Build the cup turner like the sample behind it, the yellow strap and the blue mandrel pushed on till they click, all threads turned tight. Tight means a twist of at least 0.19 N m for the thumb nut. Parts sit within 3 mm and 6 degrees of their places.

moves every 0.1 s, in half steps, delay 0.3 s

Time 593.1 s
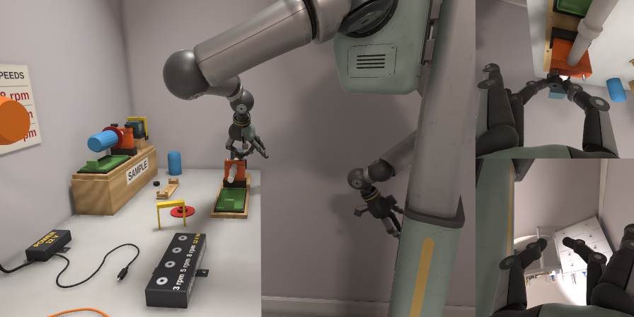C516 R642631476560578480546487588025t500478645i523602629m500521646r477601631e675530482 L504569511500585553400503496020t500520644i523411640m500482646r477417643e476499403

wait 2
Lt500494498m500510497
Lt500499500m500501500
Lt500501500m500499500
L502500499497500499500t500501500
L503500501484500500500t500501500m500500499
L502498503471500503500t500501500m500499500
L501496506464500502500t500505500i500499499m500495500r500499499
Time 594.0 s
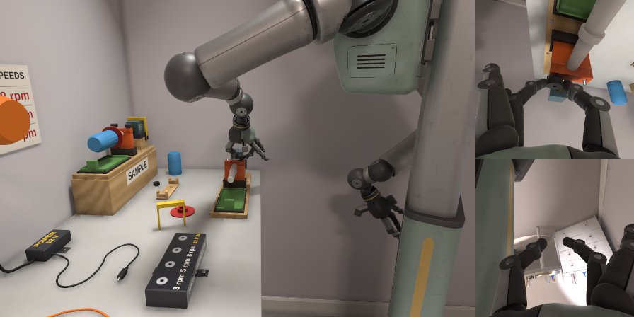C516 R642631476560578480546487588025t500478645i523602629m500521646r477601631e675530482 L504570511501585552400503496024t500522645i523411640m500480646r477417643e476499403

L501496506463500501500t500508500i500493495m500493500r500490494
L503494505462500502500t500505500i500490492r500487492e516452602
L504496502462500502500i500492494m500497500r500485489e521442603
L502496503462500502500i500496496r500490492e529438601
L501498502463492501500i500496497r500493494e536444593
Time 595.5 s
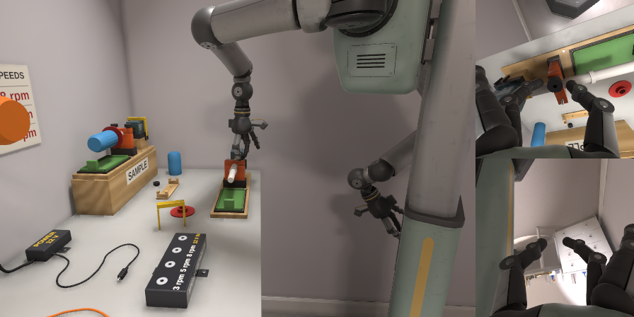C516 R642631476560578480546487588025t500478645i523602629m500521646r477601631e675530481 L504569512499600500483500401036t500528645i523397629m500474646r477397629e485469448

L501498497502398499500
L501500497502402499500e497524490
L499500498500418500500
L499498498500432500500
L502498499500442500500e502536492
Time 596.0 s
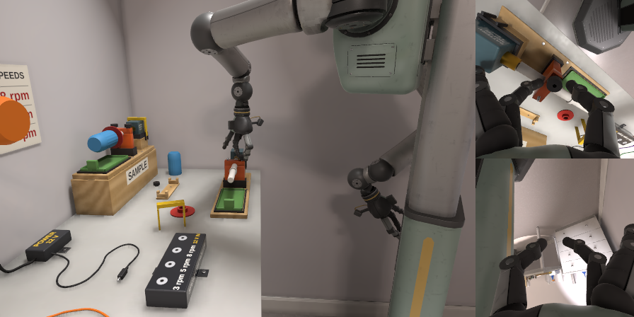C516 R642631476560578480546487588025t500478645i523602629m500521646r477601631e675530481 L504570512499600500569501428036t500528645i523397629m500474646r477397629e484473446

L500498500500460500500e506554490
L498500497500482500500
hold
hold
hold
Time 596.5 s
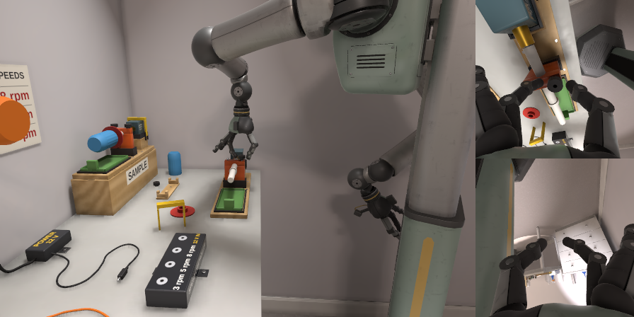C516 R642631476560578480546487588025t500478645i523602629m500521646r477601631e675530482 L504570512500600500591500458036t500528645i523397629m500474646r477397629e485482444

L503496498t500497500m500502500
Lt500496500m500504500
L502496499500502500500t500496500
Lt500496500m500504500
Lt500496500m500504500
L502496496500502500500t500496500m500504500
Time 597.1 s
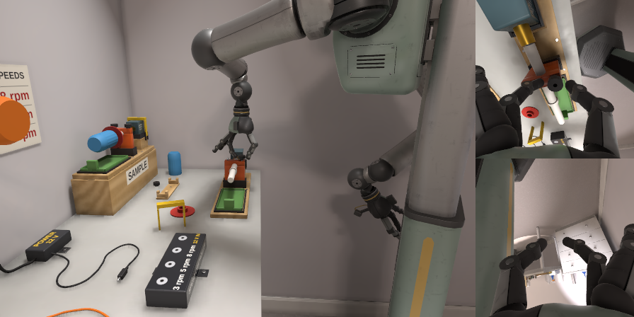C516 R642631476560578480546487588025t500478645i523602629m500521646r477601631e675530482 L504569512499600500591501458032t500525645i523397629m500476646r477397629e485482444

L503496498500514500500t500496500m500504500e499488503
L502498499500530500500t500501500m500504500e498470508
L503500498500564500500t500493498i500501501m500511496r500501501e497436515
L502500496500594500500t500478490i500505504m500533483r500506505e499430514
L502498496500608500500t500464480i500506505m500547466
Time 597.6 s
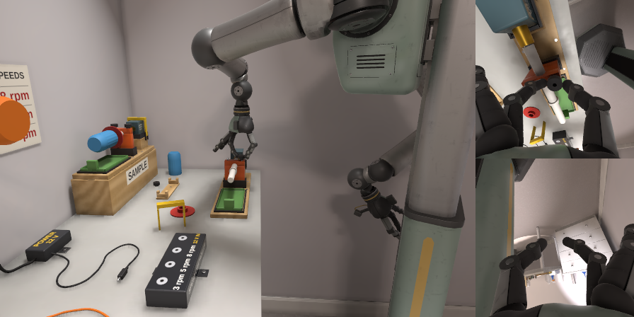C516 R642631476560578480546487588025t500478645i523602629m500521646r477601631e675530482 L504569512500600500587500450023t500521645i523397629m500480647r477397629e485479445

L502498496500612500500t500462477i500506505m500550461r500506505e504464511
L502498496500612500500t500462477i500506505m500550460r500506505
L501496497500612500500t500463477i500506505m500551460r500506505
L502496499499614498500i500507505r500507505
L503498498499612498500i500507504r500507504
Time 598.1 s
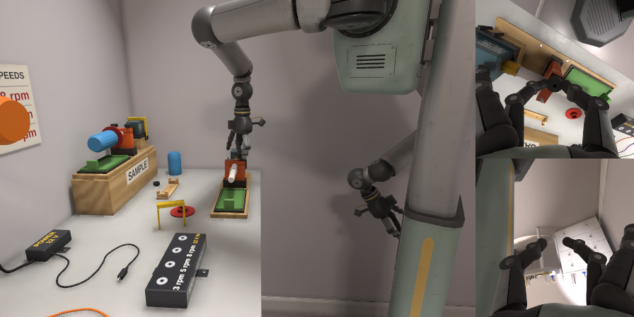C516 R642631476560578480546487588025t500478645i523602629m500521646r477601631e675530482 L504569512499600500505500400018t500518644i523404635m500483645r477404635e485465449

L502498496500612500500i500506504r500504503
L502498496500610500500i500507504r500505503
L502498496500610500500i500507504r500505503e512464512
L502498496500614500500i500504502r500502501
L501498497500612500500i500503502r500502501
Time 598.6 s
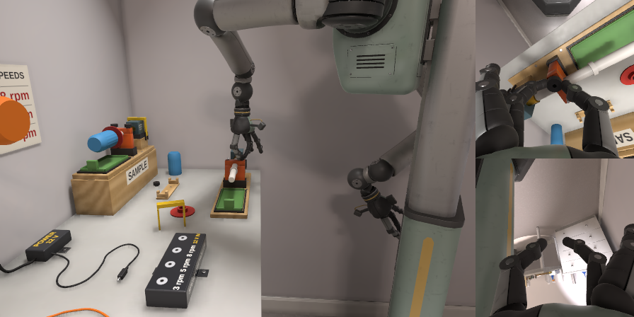C516 R642631476560578480546487588025t500478645i523602629m500521646r477601631e675530482 L504569512499600500422499437018t500518644i523413640m500483645r477411640e487458451

L501498497499612498500
L500498496499612498500e509482507
L500498496502614499500t500464478i500500499r500502501e504492502
L502498496502612499500e500500500
L502498496500612500500e500502500
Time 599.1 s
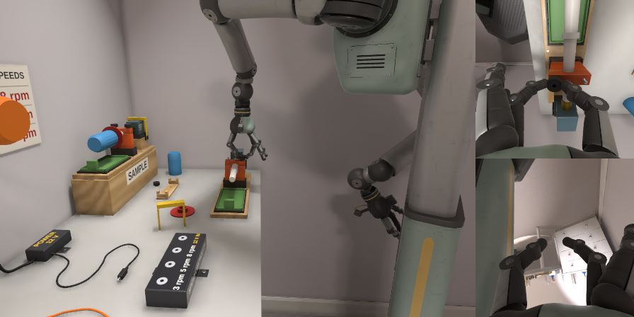C516 R642631476560578480546487588025t500478645i523602629m500521646r477601631e675530482 L504569512499600500411500546018t500518644i523419644m500483645r477416643e491451454

L501498497500614500500i500503501r500502501e501500502
L501498497500612500500e500498500
L501500497500612500500e500500500
L501498497502612499500e500502500
L501498497502612499500e500500500
